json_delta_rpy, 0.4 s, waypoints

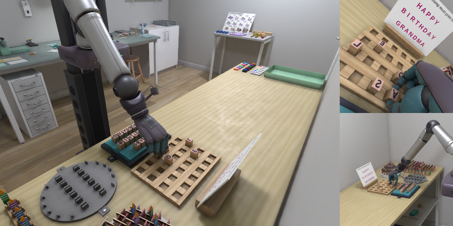R 657 -162 40, 0 0 -100, 100 4 0, 8, tips 15 30 124, 16 62 125, 7 44 74, -10 40 66, -21 39 60. Camera 1024 -537 503, -55 66 -51, 76 65 2

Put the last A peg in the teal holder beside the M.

{"arm": {"position": {"x": -0.3, "y": 0.2, "z": 14.2}, "grip": 0.00, "thumb": {"thumb_x": 5.3, "thumb_y": 40.0, "thumb_z": -19.6}, "index": {"index_x": 8.0, "index_y": -37.0, "index_z": -21.0}, "middle": {"middle_x": 0.1, "middle_y": 0.1, "middle_z": -5.2}, "ring": {"ring_x": 0.1, "ring_y": -0.1, "ring_z": -5.3}, "little": {"little_x": 1.4, "little_y": 0.0, "little_z": -4.0}}}
